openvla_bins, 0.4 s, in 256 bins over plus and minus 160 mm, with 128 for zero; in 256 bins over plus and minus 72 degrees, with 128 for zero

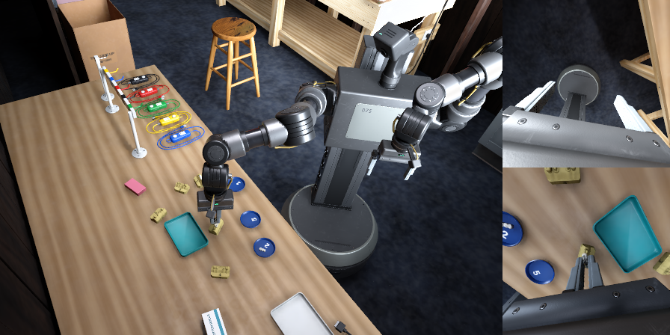R -120 171 1166, -8 71 69, -99 5 -16, 9. L 441 18 1139, -6 68 73, -99 -13 4, 110. Camera 1046, 6 -68 -73

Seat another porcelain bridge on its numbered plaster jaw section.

134 165 94 133 83 89 15 128 128 128 128 128 128 255
